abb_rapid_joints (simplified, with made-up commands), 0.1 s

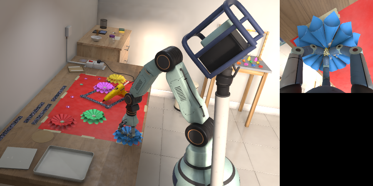R joints 30 21 123 12 26 16, 319 -203 760, 0 -1 -100, 55 -84 1, 16, tips 0 -16 133, 14 8 131, -14 7 132. Torso joints 158. Base. Camera 222 1124 1722, 4 -89 -45, -99 -11 13
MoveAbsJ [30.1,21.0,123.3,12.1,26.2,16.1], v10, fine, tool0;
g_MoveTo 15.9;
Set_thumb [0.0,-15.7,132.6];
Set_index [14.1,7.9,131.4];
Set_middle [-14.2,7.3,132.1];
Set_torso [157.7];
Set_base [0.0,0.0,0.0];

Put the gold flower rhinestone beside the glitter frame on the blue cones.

MoveAbsJ [30.1,21.0,123.4,12.2,26.1,16.1], v10, fine, tool0;
g_MoveTo 1.0;
Set_thumb [0.0,-14.9,132.0];
Set_index [12.6,7.0,130.4];
Set_middle [-12.6,6.6,130.9];
Set_base [0.0,-0.1,0.0];
